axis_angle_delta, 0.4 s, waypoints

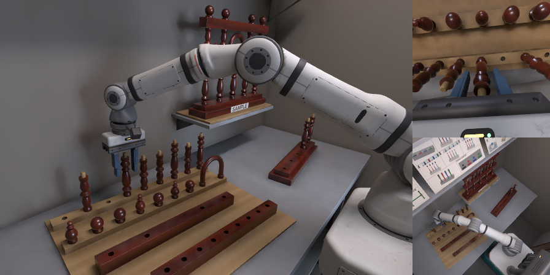R 710 302 115, 0 0 -100, 13 99 0, 44. Base. Camera 94 684 494, 59 -72 -36, -76 -65 6

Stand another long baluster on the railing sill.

position: 0.0 0.0 0.0; rotation: 0.46 -0.89 -0.01 0.1; gripper: 0.4
